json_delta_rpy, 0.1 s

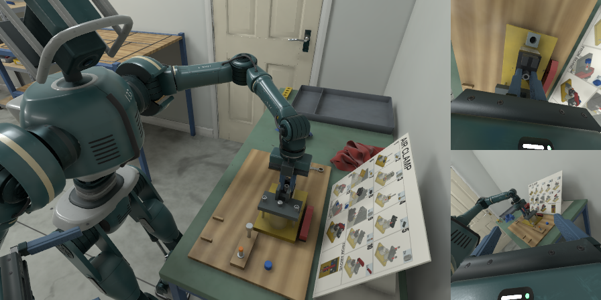R 293 -302 1149, 57 82 -7, 77 -57 -30, 110. L 526 194 955, 0 0 -100, 100 -2 0, 17. Base. Camera 600 -424 1542, -33 73 -60, 92 39 -3

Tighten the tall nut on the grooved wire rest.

{"left": {"grip": 0.00}}
